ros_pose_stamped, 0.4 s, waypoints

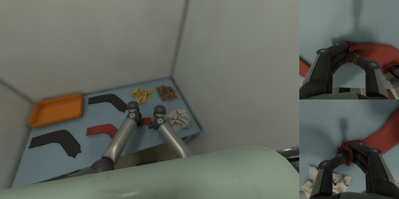R 442 -119 817, 2 1 -100, 74 67 3, 2, tips 0 -7 141, 23 10 144, 0 13 145, -23 10 145. L 489 39 817, -1 1 -100, 8 -100 -1, 1, tips 0 6 141, 23 -10 144, 0 -13 145, -23 -10 145. Base. Head -9 54. Camera 124 -11 1625, 58 -9 -81, -15 -99 0
right_pose: {position: {x: 0.4422, y: -0.1192, z: 0.8170}, orientation: {x: 0.405, y: 0.914, z: 0.010, w: 0.009}}
right_gripper: {position: 0.0024}
right_thumb: {thumb_x: 0.0000, thumb_y: -0.0072, thumb_z: 0.1412}
right_index: {index_x: 0.0230, index_y: 0.0100, index_z: 0.1444}
right_middle: {middle_x: 0.0000, middle_y: 0.0129, middle_z: 0.1453}
right_ring: {ring_x: -0.0230, ring_y: 0.0097, ring_z: 0.1448}
left_pose: {position: {x: 0.4892, y: 0.0390, z: 0.8169}, orientation: {x: -0.999, y: -0.041, z: 0.002, w: 0.005}}
left_gripper: {position: 0.0013}
left_thumb: {thumb_x: 0.0000, thumb_y: 0.0064, thumb_z: 0.1407}
left_index: {index_x: 0.0230, index_y: -0.0101, index_z: 0.1443}
left_middle: {middle_x: 0.0000, middle_y: -0.0126, middle_z: 0.1448}
left_ring: {ring_x: -0.0230, ring_y: -0.0097, ring_z: 0.1447}
base: {forward: 0.0000, left: 0.0000, turn_left: 0.000}
head: {pan: -0.152, tilt: 0.948}

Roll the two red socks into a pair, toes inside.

right_pose: {position: {x: 0.4413, y: -0.1196, z: 0.8137}, orientation: {x: 0.405, y: 0.914, z: 0.009, w: 0.007}}
right_gripper: {position: 0.0097}
right_thumb: {thumb_x: 0.0000, thumb_y: -0.0130, thumb_z: 0.1441}
right_index: {index_x: 0.0230, index_y: 0.0132, index_z: 0.1458}
right_middle: {middle_x: 0.0000, middle_y: 0.0132, middle_z: 0.1463}
right_ring: {ring_x: -0.0230, ring_y: 0.0133, ring_z: 0.1462}
left_pose: {position: {x: 0.4890, y: 0.0387, z: 0.8140}, orientation: {x: -0.999, y: -0.041, z: 0.003, w: 0.005}}
left_gripper: {position: 0.0088}
left_thumb: {thumb_x: 0.0000, thumb_y: 0.0124, thumb_z: 0.1442}
left_index: {index_x: 0.0230, index_y: -0.0131, index_z: 0.1463}
left_middle: {middle_x: 0.0000, middle_y: -0.0135, middle_z: 0.1462}
left_ring: {ring_x: -0.0230, ring_y: -0.0121, ring_z: 0.1464}
base: {forward: -0.0001, left: 0.0001, turn_left: 0.000}
